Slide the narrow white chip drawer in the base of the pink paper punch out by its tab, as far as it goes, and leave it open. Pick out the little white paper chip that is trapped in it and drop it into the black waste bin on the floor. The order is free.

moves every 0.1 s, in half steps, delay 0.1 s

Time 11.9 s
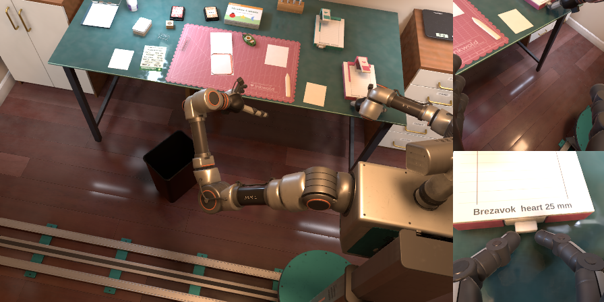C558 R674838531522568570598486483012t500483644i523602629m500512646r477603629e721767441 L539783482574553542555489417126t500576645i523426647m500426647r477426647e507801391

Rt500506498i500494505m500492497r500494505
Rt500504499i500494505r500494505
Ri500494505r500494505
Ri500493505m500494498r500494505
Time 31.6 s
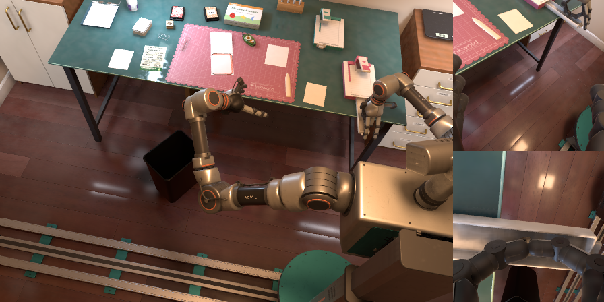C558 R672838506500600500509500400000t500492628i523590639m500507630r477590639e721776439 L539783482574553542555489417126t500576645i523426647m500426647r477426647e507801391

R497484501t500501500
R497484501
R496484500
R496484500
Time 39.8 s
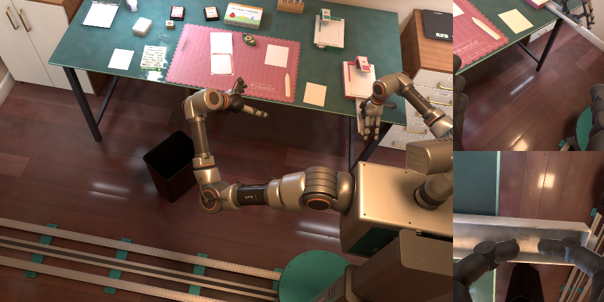C558 R671839505500600500505500400017t500482629i523603629m500516630r477602629e720777438 L539783482574553542555489417126t500576645i523426647m500426647r477426647e507801391

R500514500
R500512500
R498508499
R498504495
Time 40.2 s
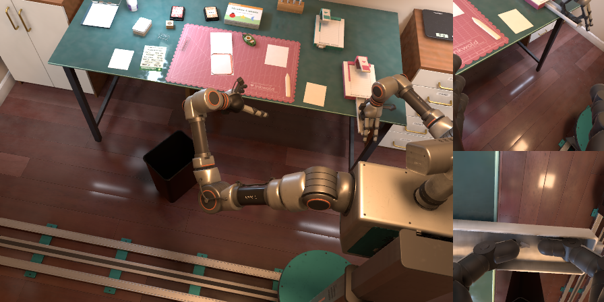C558 R671841506500600500505500400017t500482629i523603629m500516630r477602629e720777438 L539783482574553542555489417126t500576645i523426647m500426647r477426647e507800391

R499504493
R499504493m500500501
R501504494t500499501
hold
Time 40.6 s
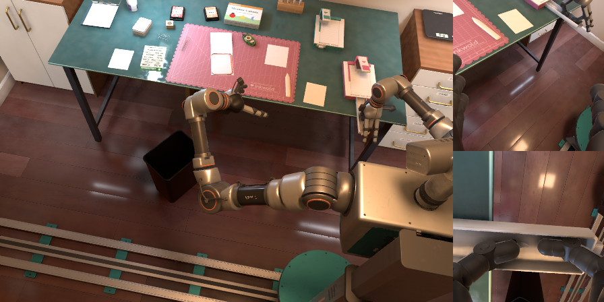C558 R671841504500600500505500400016t500482629i523603629m500516630r477602629e721778438 L539783482574553542555489417126t500576645i523426647m500426647r477426647e507801391

Rm500501501
R501504498
Rm500502501
Rt500505501m500496501
Rt500505500
Rm500495500
Rt500504500m500496500
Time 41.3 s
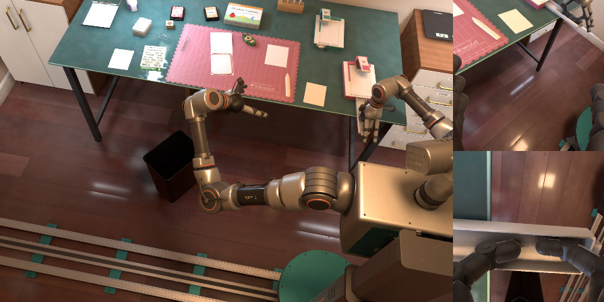C558 R671841504500600500505500400010t500485629i523603629m500513630r477602629e721778438 L539783482574553542555489417126t500576645i523426647m500426647r477426647e507801391

Rt500500499i500499500m500498499r500500501
Rt500502499i500497502m500496498r500498502
Rt500502498i500493506m500495497r500494505
Rt500502499i500493505r500494505
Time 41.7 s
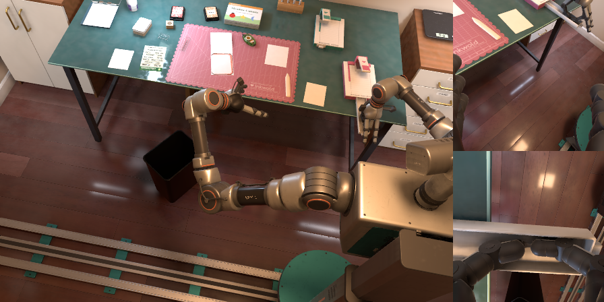C558 R671841504500600500505500400004t500487628i523598633m500509629r477602630e721778438 L539783482574553542555489417126t500576645i523426647m500426647r477426647e507801391

Ri500495504m500497499r500494505
R500500500m500498500r500494505
Rt500501501r500493505
Rm500498500r500493505
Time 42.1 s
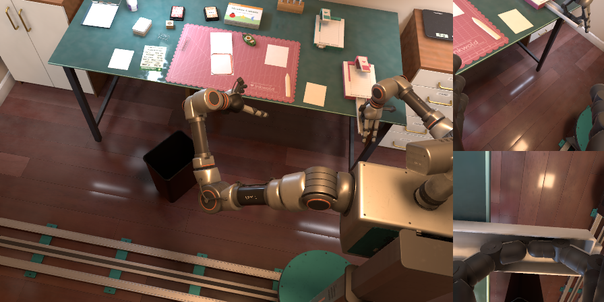C558 R671841504500600500505500400000t500489627i523591639m500506628r477594636e721778438 L539783482574553542555489417126t500576645i523426647m500426647r477426647e507801391

Rt500502500i500501499
R500500500t500501500r500496503
Rt500501501i500502499m500499500r500499501
R500498500t500500501i500504497r500501499
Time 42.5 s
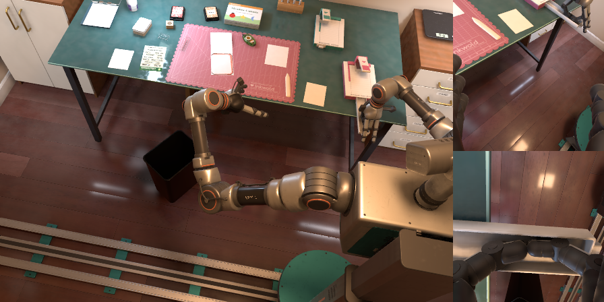C558 R671841504500600500505500400000t500490627i523590639m500506629r477588640e721778438 L539783482574553542555489417126t500576645i523426647m500426647r477426647e507801391

R500494500i500506496m500501500r500505496
R500492500i500505496m500502501r500506495
R500490500t500499501i500506495m500503501r500511491
R499488502r500511491
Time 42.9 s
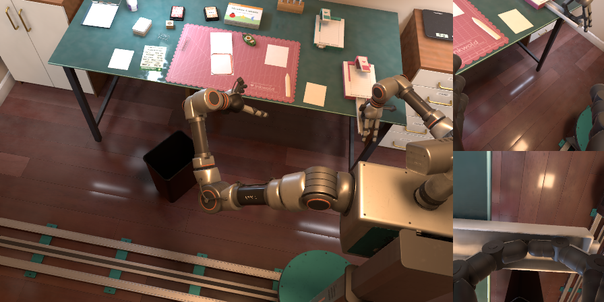C558 R671840504500600500505500400000t500490628i523595636m500507630r477593637e722778438 L539783482574553542555489417126t500576645i523426647m500426647r477426647e507801391

R497486501i500505496r500508494
R497484501
R497482501i500504497r500502499
R497482501i500504496
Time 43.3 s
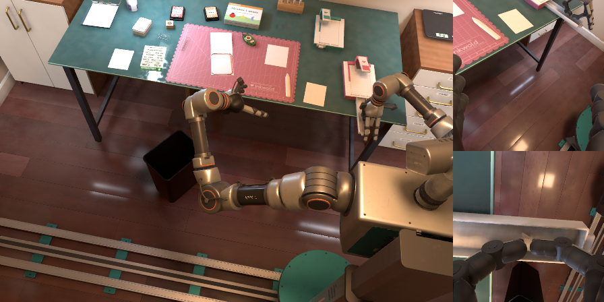C558 R671837504500600500505500400002t500489629i523599633m500509630r477602629e722776438 L539783482574553542555489417126t500576645i523426647m500426647r477426647e507801391

R497482501
R497484501i500504496
R497486498i500502498
R497490498
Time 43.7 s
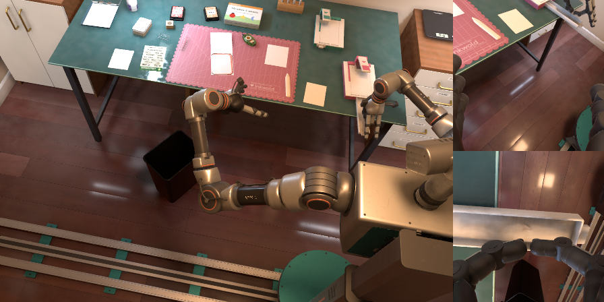C558 R670833504500600500505500400002t500489629i523599633m500509630r477602630e722775439 L539783482574553542555489417126t500576645i523426647m500426647r477426647e507801391

R500494500
hold
R500498500i500502498
hold
